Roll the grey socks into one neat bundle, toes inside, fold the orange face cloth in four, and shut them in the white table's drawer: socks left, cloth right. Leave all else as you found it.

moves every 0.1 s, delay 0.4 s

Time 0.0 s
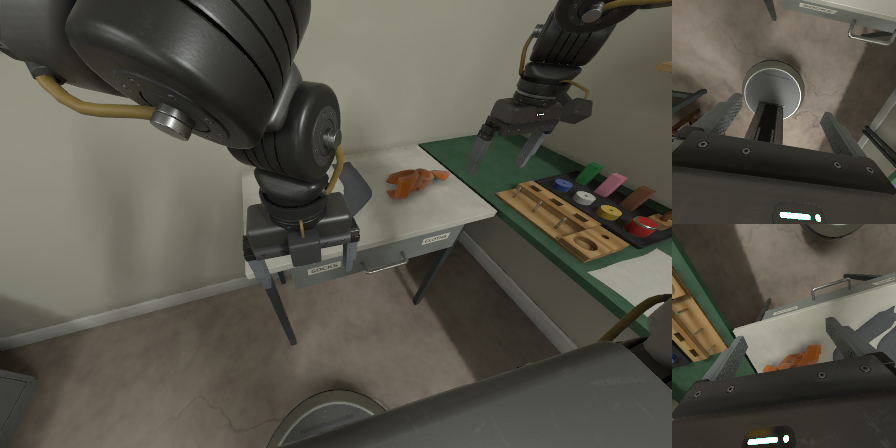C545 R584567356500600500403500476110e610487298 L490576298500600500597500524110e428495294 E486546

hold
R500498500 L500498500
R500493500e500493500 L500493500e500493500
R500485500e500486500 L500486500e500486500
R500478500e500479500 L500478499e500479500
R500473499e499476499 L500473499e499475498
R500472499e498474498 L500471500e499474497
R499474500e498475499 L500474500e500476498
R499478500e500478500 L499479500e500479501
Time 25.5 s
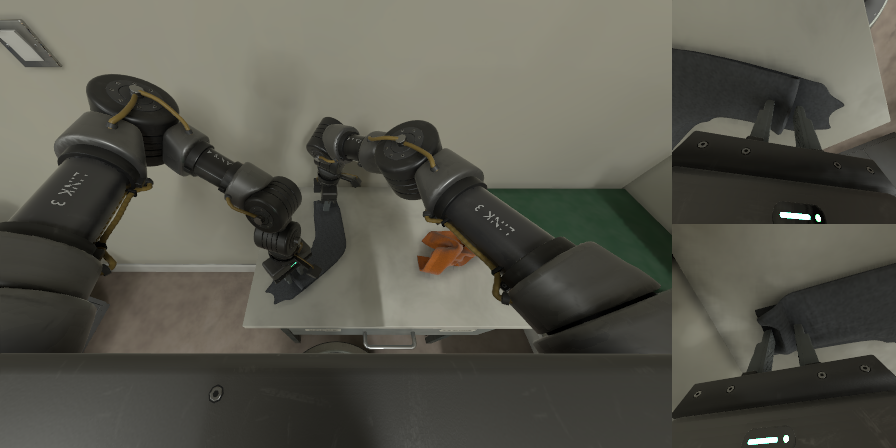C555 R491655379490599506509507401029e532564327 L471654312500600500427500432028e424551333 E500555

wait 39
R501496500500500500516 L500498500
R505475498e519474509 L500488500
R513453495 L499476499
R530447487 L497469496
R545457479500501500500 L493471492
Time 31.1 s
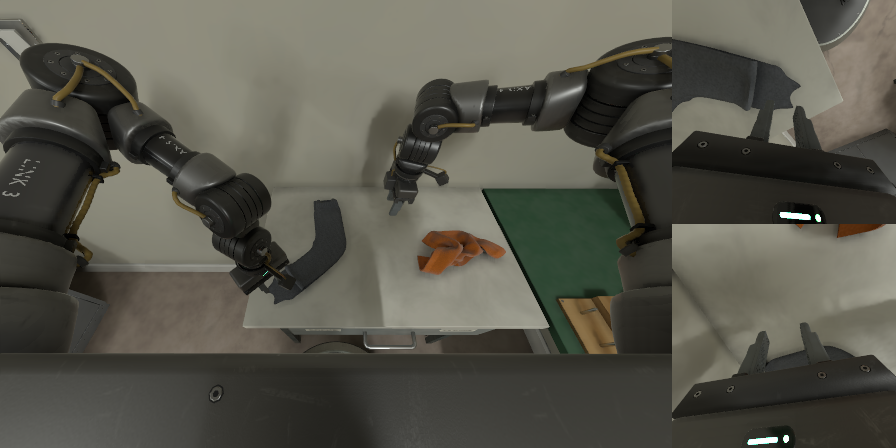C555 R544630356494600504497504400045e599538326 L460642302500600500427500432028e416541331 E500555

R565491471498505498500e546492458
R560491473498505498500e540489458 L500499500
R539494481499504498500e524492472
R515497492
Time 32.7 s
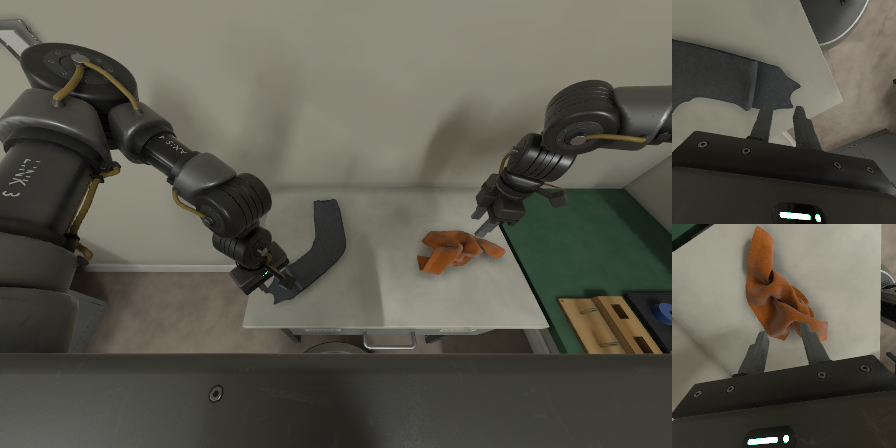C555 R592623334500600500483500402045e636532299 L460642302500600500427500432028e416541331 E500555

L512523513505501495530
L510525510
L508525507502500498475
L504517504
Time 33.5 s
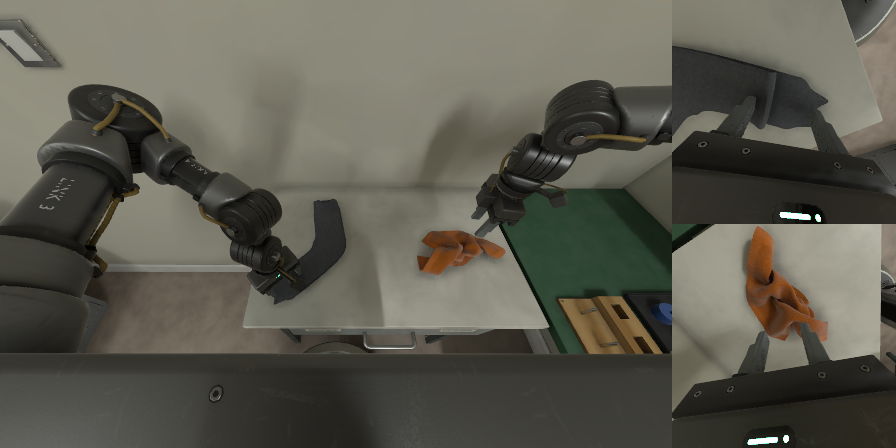C555 R592623334500600500483500402045e636532299 L466654308507600507426510433077e416555332 E500555

L500502500500500500472
hold
hold
hold
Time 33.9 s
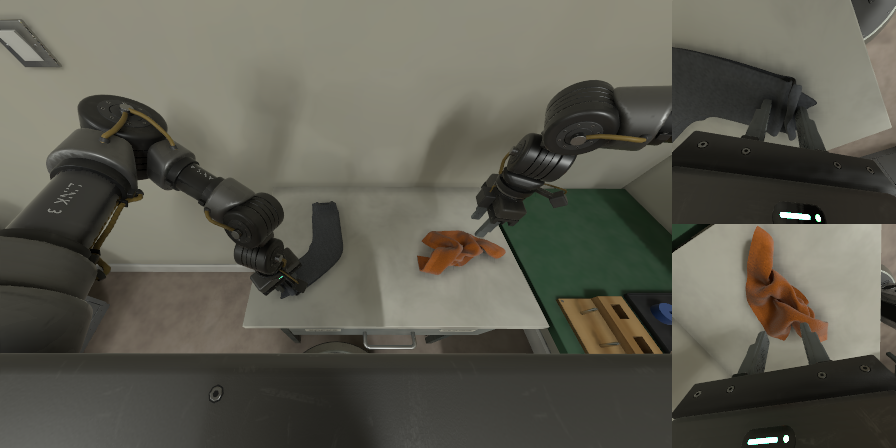C555 R592623334500600500483500402045e636532299 L467656308508599507426510433028e416557332 E500555

L500500500
L501488501498500502500
L503473502496501505500
L505463503495502506500
L506464504494502507500
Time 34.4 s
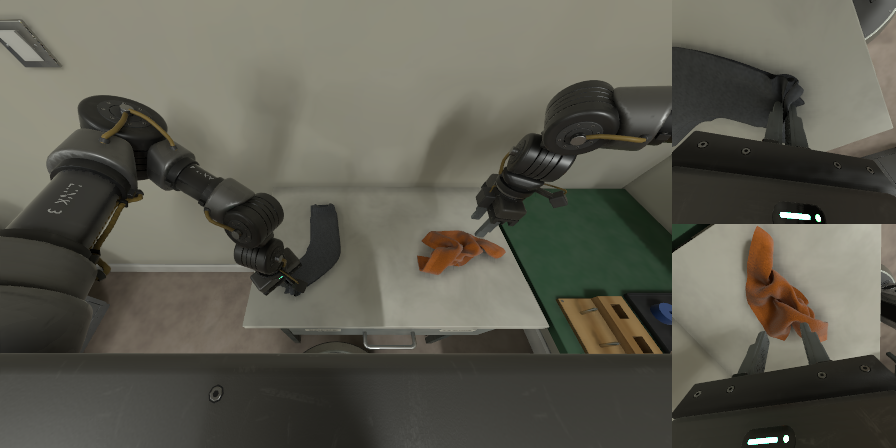C555 R592623334500600500483500402045e636532299 L467657308508599507426511434006e416557332 E500555

L511478510490501511500
L518495516486500516500e547486503
L522507520483500520500
L523512519483501520500
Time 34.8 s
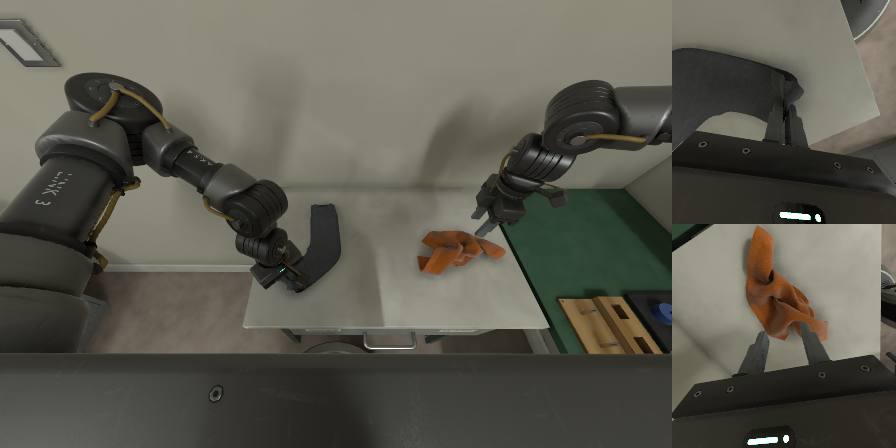C555 R592623334500600500483500402045e636532298 L468648309503600503425505434006e420548332 E500555

L519519515483501520500
L514522511485500518540
L508516506490500512540
L503507503496500505540
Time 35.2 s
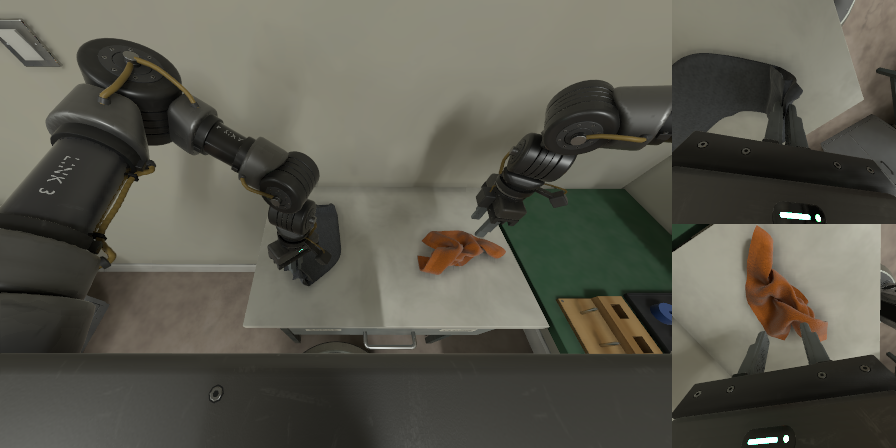C555 R592623334500600500483500402045e636532299 L474644315484598487426480436006e436541333 E500555

L499501501500500501528
hold
hold
L500497500502500498493
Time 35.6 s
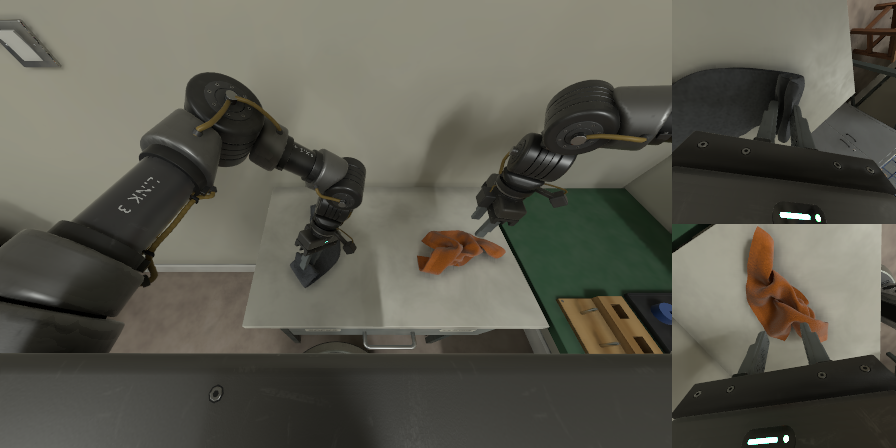C555 R592623334500600500483500402045e636532298 L480651319463587468433451444025e459550330 E500555

L501483501509500489500
L499468500518500479500
L488464492523500473500
L477471481523500473500
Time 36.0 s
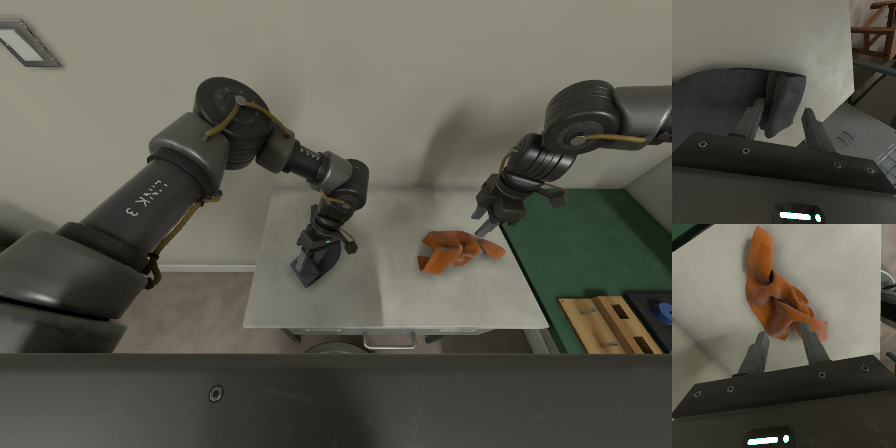C555 R592623334500600500483500402045e636532299 L480651319462587468434450444053e461551330 E500555

L480483481515500480500
L491492490507500490500
L500499498
hold
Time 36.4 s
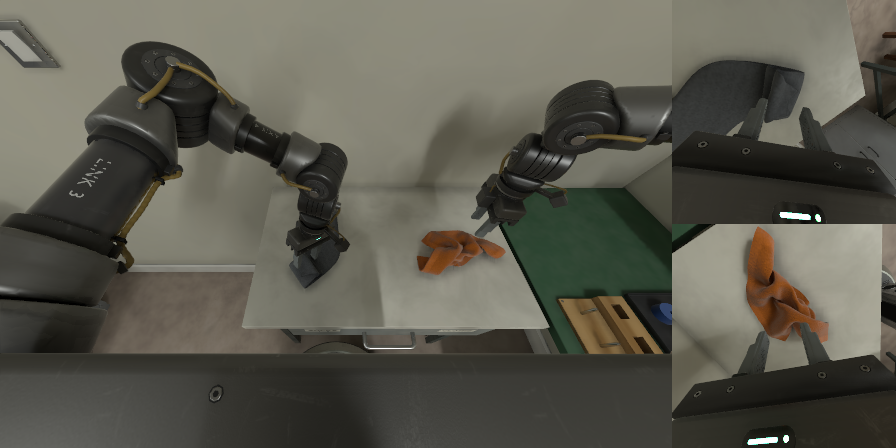C555 R592623334500600500483500402045e636532298 L478642319482598486426478437046e440540332 E500555

hold
hold
hold
L498501499
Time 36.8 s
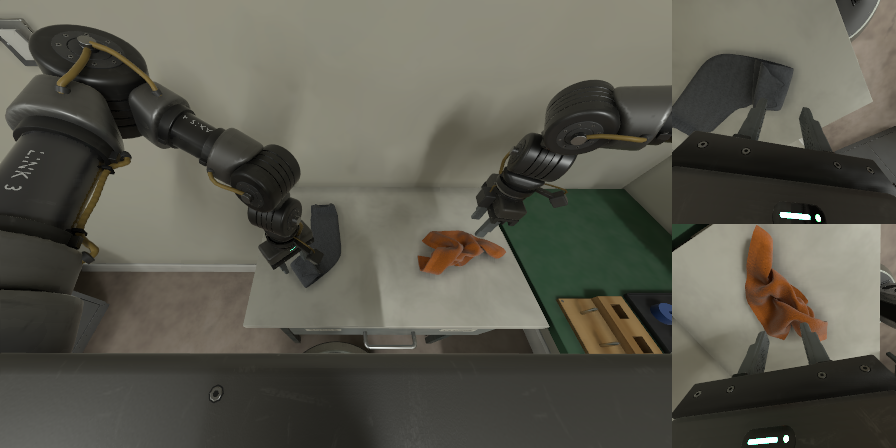C555 R592623334500600500483500402045e636532299 L474637314501600501424501435046e424537332 E500555

hold
L498500500
Le501496499
hold
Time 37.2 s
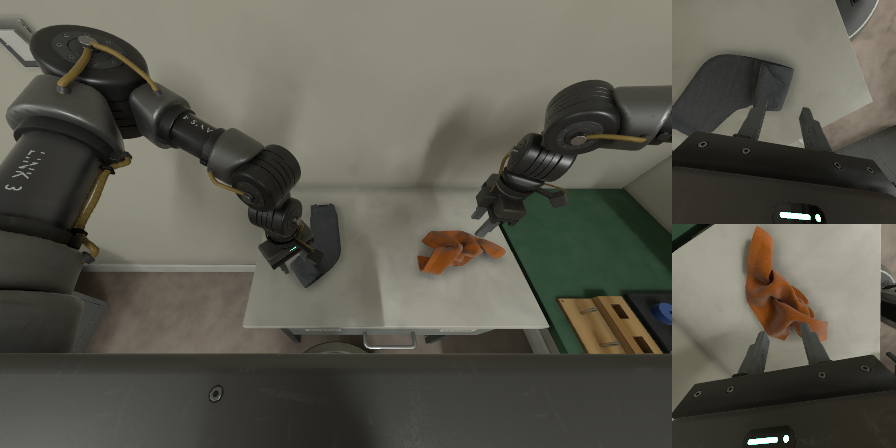C555 R592623334500600500483500402045e636532299 L474637314500600500424500435046e424537332 E500555

L500500499
L501503500501499499496
L501513501505497495500
L500524502510494490500
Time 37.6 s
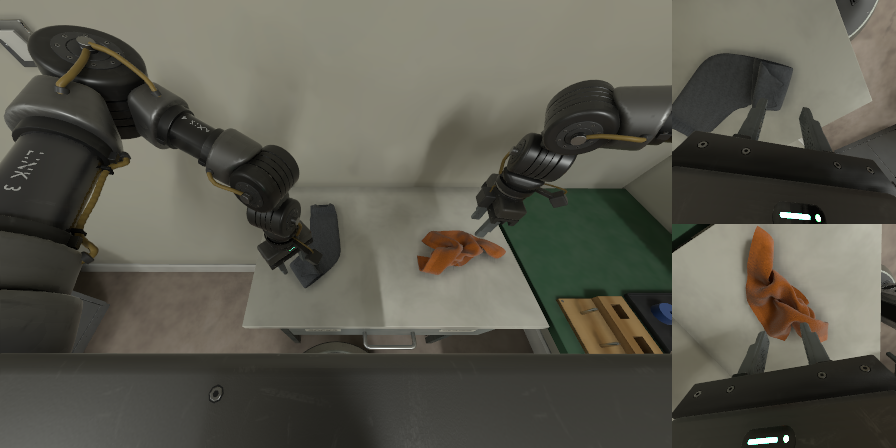C555 R592623334500600500483500402045e636532299 L473637314500600500424500435046e423537332 E500555

L500530502512492487500
L501531502512492487500
L502530503508494492500
L503528503504497496492
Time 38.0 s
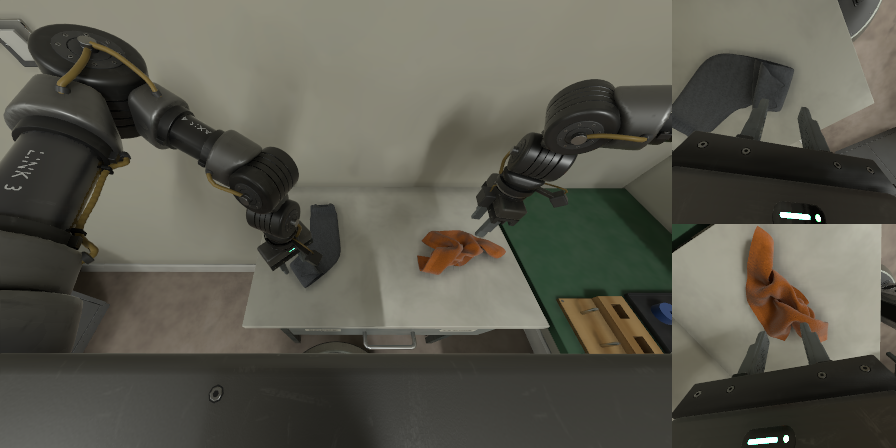C555 R592623334500600500483500402045e636531299 L473639314502600503425503434042e423538332 E500555

L502518503
L501509501501500499460
L500502500500500500460
L500501499500500500490
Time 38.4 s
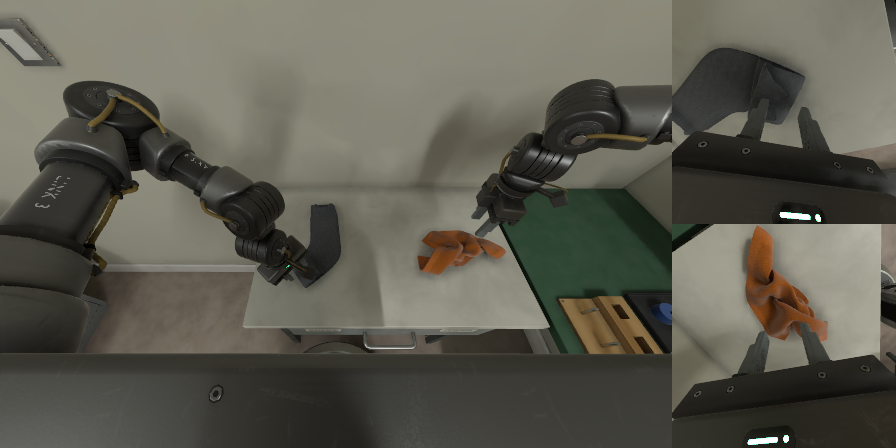C555 R592622334500600500483500402045e636531298 L474651315517597518434524429042e417554332 E500555

L499501499500500500493
hold
L500501501499500500491
L500501501499500501492
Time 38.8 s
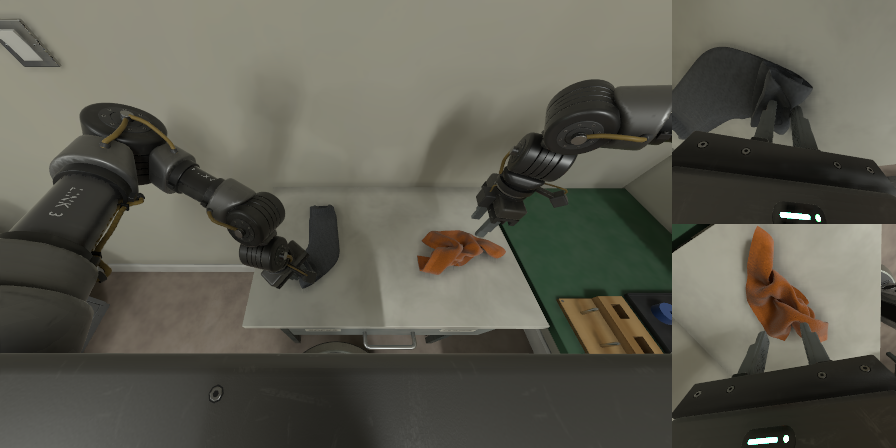C555 R592623334500600500483500402045e636532299 L474655316518596519435526429015e415559331 E500555

L499501500500500501495
hold
L499502499
L500499499498498501500
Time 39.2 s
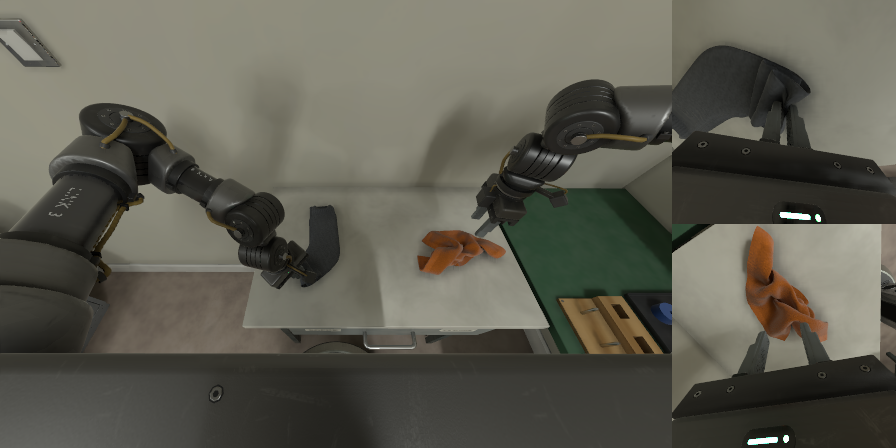C555 R592623334500600500483500402045e636532299 L474655316518596519435527429008e415559331 E500555

L504488499492490504500
L508476499486481508500e533463506
L511468499483475511500e538455505
L511469501483475512500
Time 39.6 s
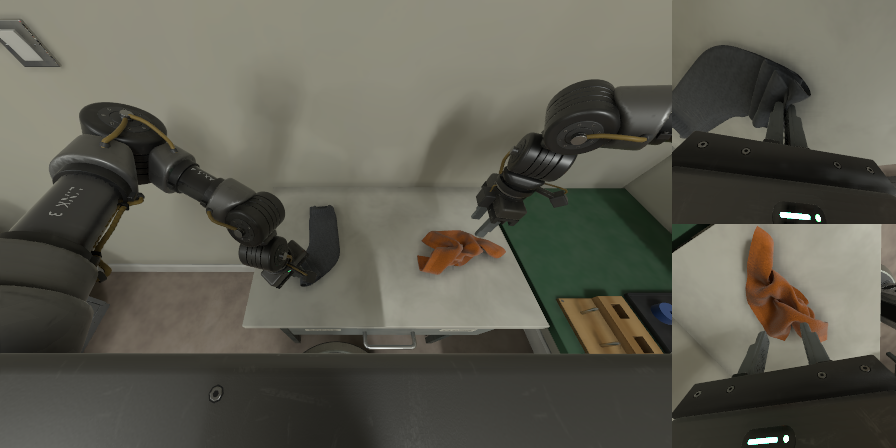C555 R592623334500600500483500402045e636532299 L474655316518596520435527429004e415559331 E500555

L511482510480480510500
L512496521477485507500
L512508527475487505500
L512514526475488506500
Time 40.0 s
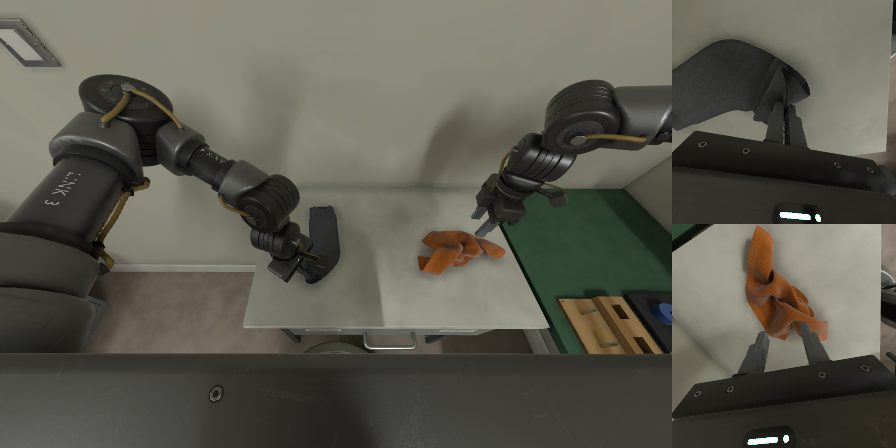C555 R592623334500600500483500402045e636532298 L477648315507599508450510414004e425548333 E500555

L511521520475489508500
L509522515478490508525
L506515508486493505500
hold
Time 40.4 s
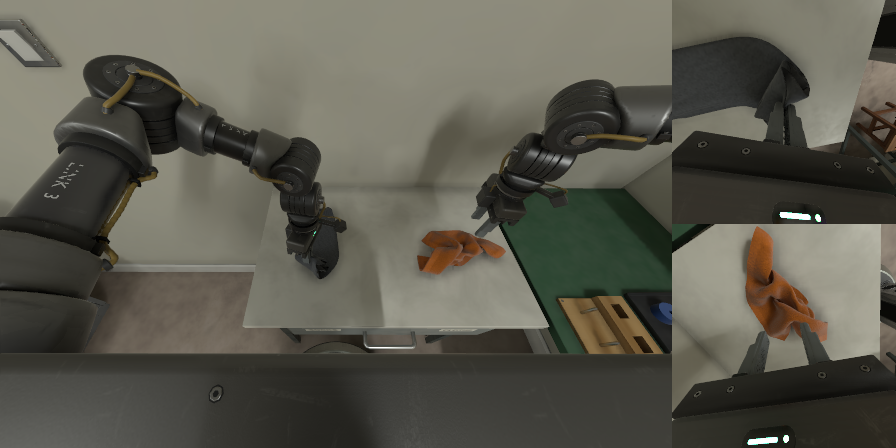C555 R592622334500600500483500402045e636532299 L482644322496598479472479406004e431546333 E500555

hold
L498497500504500499523
L499482502516500498500
L500467501529500496500
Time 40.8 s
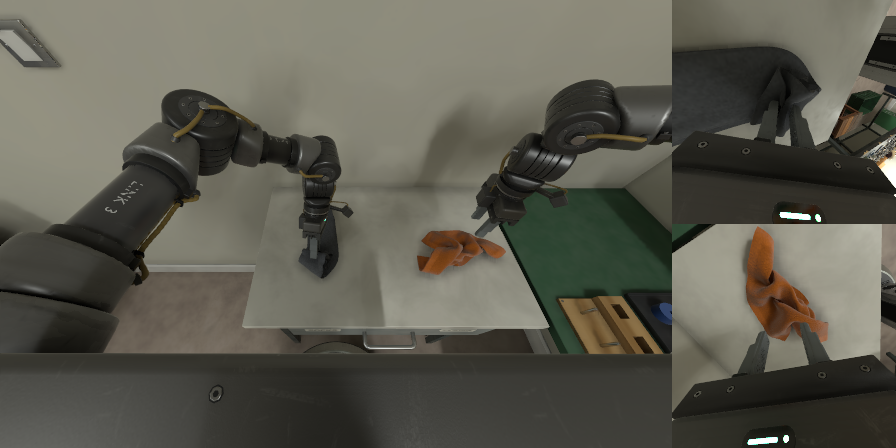C555 R592623334500600500483500402045e635531298 L485652328492587451487450414025e446556333 E500555

L498464489535500495500
L496471474533500495500
L497482474523500496500
L499492486
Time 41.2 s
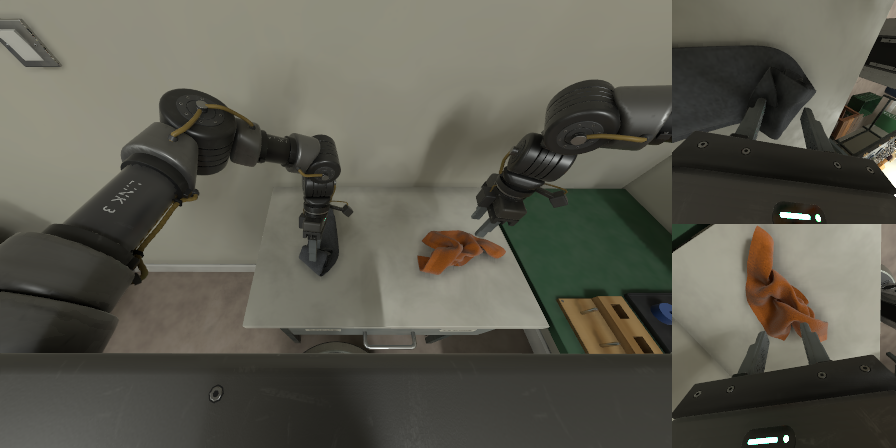C555 R592623334500600500483500402045e636532298 L485650328493590457487456411052e443554333 E500555

L500499497502500499500
hold
hold
L500511499506511497500
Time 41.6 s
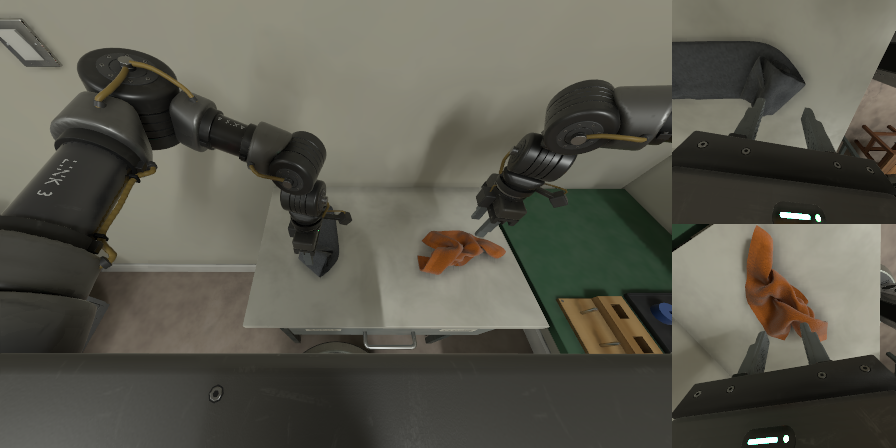C555 R592622334500600500483500402045e636532299 L484638322499600498486498401052e431542333 E500555

L502522498513521495500
L502530498517527494500
L502529500517526495500
L501529502512518496500
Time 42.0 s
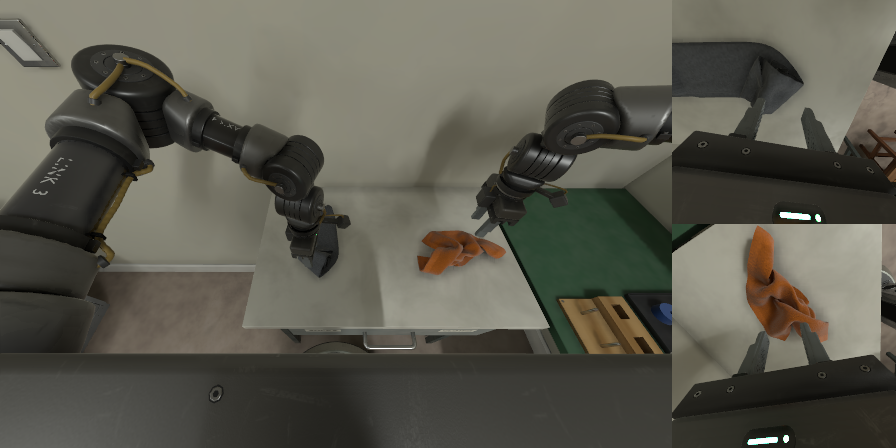C555 R592623334500600500483500402045e636532298 L484638321500600500486500401052e430542333 E500555

L502527503506509498492e499525498
L502519502502503499500
L501510501501501500460
L500503500500500500460
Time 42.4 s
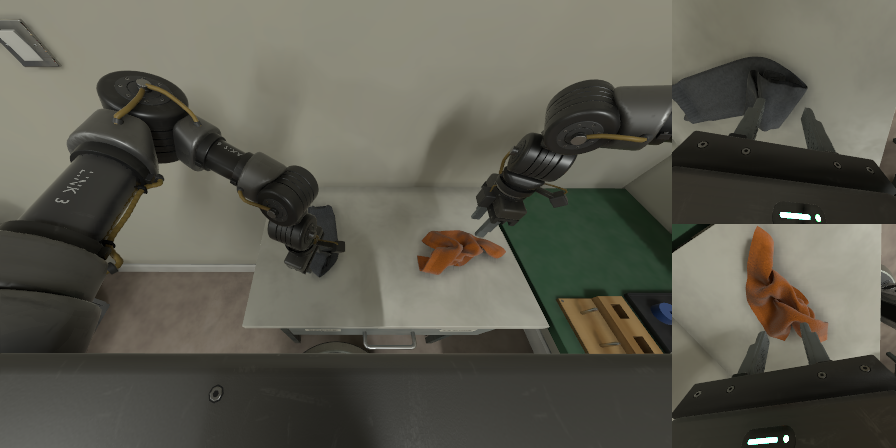C555 R592623334500600500483500402045e636532298 L484648321510598518457520412052e430551333 E500555

L500501500500500500490
L499501499500500500490
L499502499499500500495
L499501500499499500490
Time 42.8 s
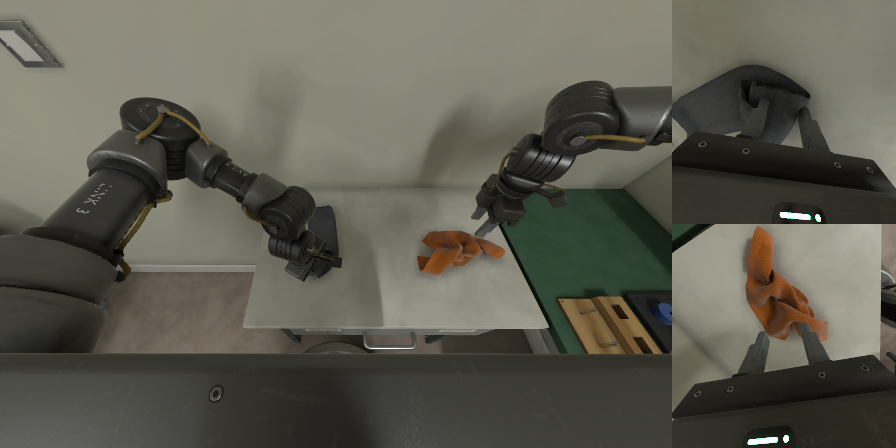C555 R592623334500600500483500402045e636532299 L485656322514597522450526417035e429559333 E500555

L499501500499499501495
L499501500500500501500
L500501500500500500494
hold
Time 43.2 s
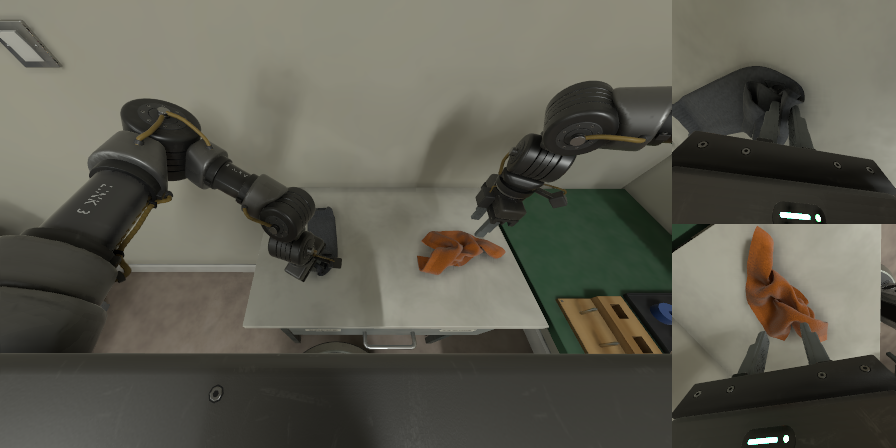C555 R592623334500600500483500402045e636532299 L485656322514596523450527418008e429559333 E500555

L500500500498498500500
L502490501492489502500
L504478501486478504500
L507470501482471506500
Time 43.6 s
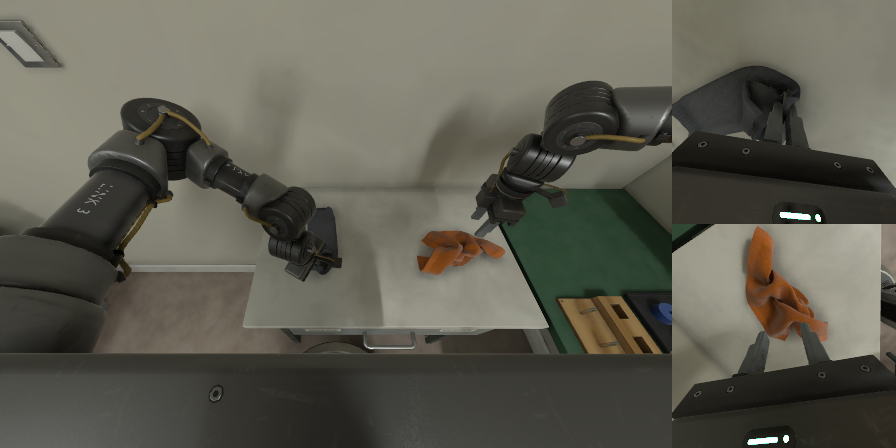C555 R592623334500600500483500402045e636532299 L485656322513596523450526418006e429559333 E500555

L507470502481470507500
L505481511479476505500
L502494521476482502500
L500505527474486499500
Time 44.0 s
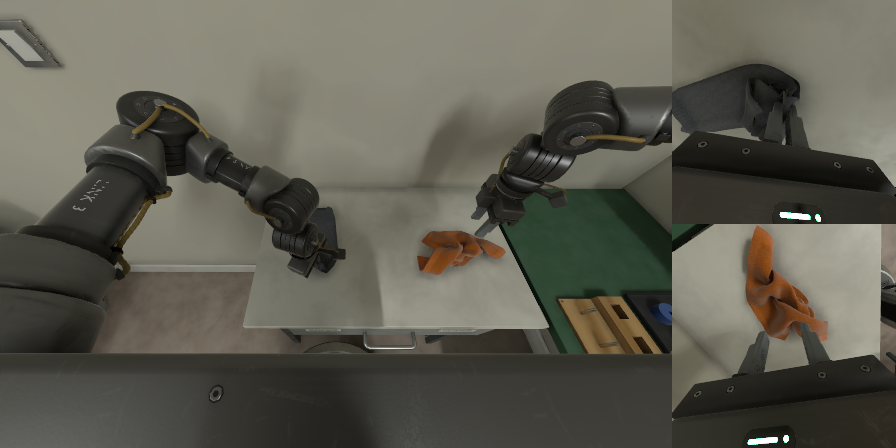C555 R592623334500600500483500402045e636532299 L486652322509598515461518410007e431555333 E500555

L500509528474487499500
R500500500 L501514524474487500500
L502516519476488501530
L502513511484492501500
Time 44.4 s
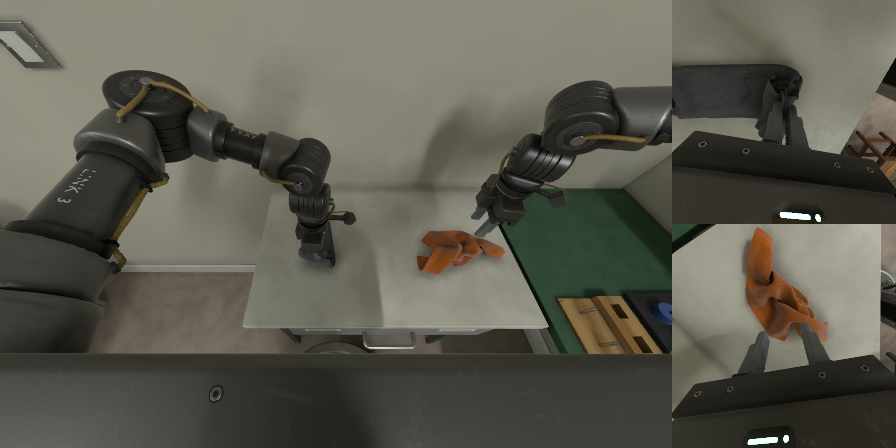C555 R592623334500600500483500402045e636532299 L488644326501599489493489401007e432550334 E500555

hold
hold
L499499500
hold
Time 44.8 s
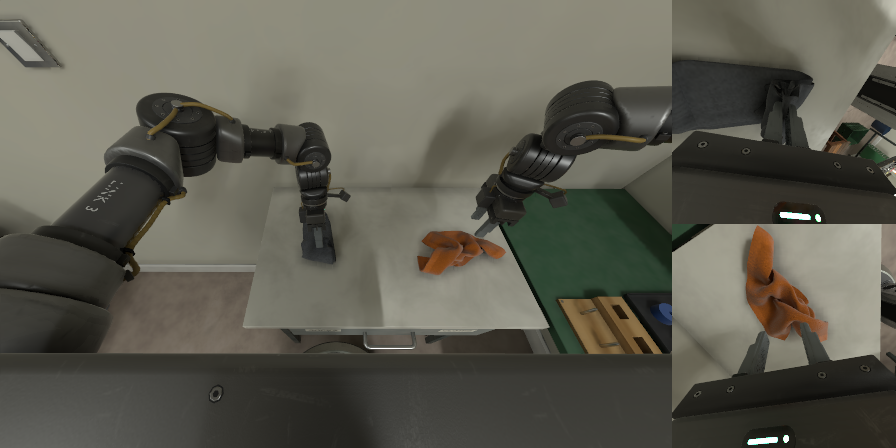C555 R592623334500600500483500402045e636532299 L488649335506589455510455411006e439558333 E500555

L500497501502500500521
L499484502514500502500
L499469501528500505500e466463502
L501465489535500505500e469459501
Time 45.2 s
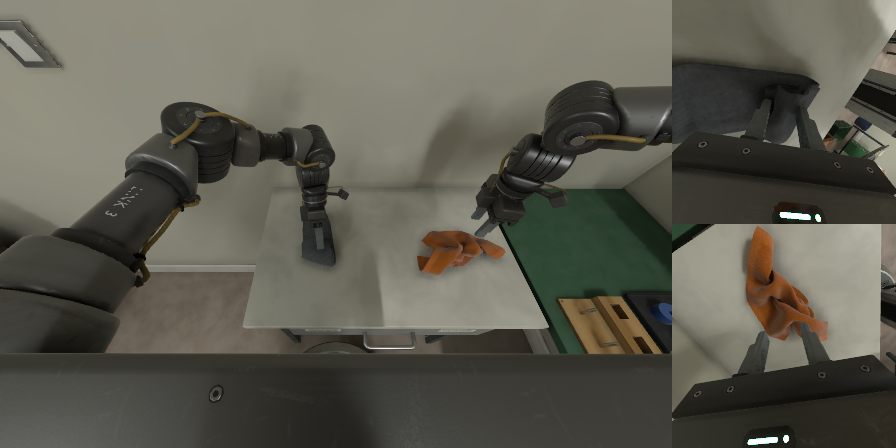C555 R592623334500600500483500402045e636532299 L489650337507587451512450414037e443560333 E500555

R499498498500500500500 L504472473535500505500e491463499
L505484473524500503500e503475499
L504493486511500501500e507486499
L501499497502500500500
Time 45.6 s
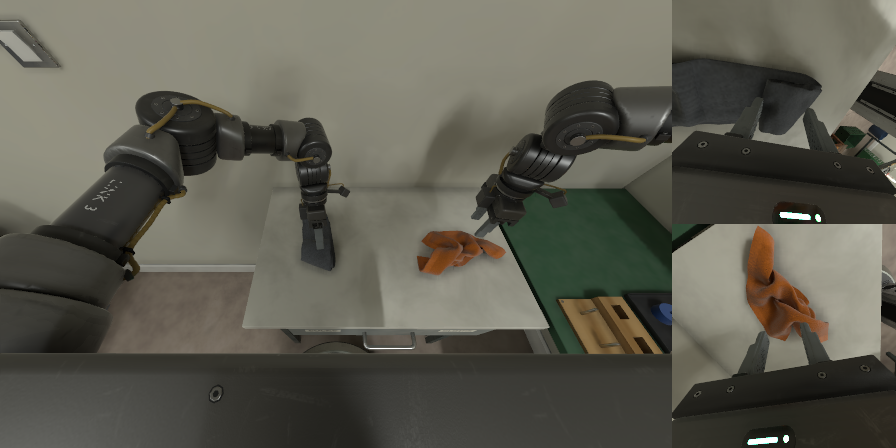C555 R592623334500600500483500402045e636532298 L488645337504594466514466407058e436554333 E500555

hold
hold
hold
L498511496507509499500
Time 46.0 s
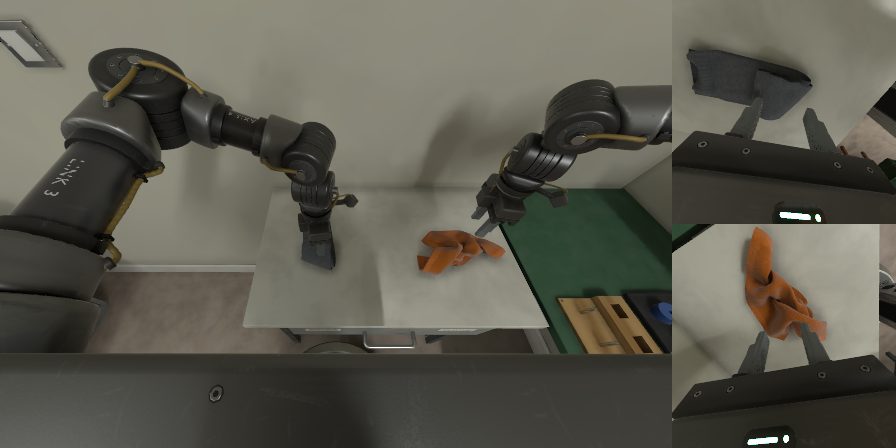C555 R592622334500600500483500402045e636532299 L490637330500600501515501401058e434543334 E500555

L496523493514518499500
L493531491518524499500
L494530492518523500500
R500500500 L496530495512516500500
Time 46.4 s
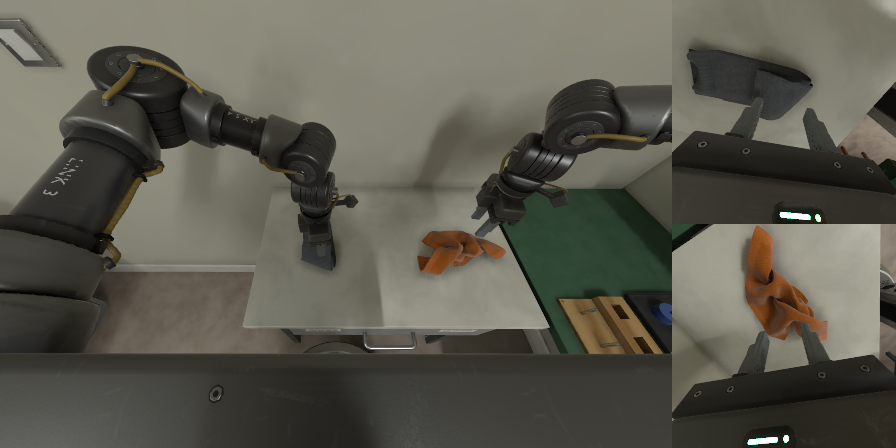C555 R592622334500600500483500402045e636531299 L490637329500600500514500401058e435542333 E500555

L499529499506508501493
L500521502
L500511502501500500460
L500503500500500500490
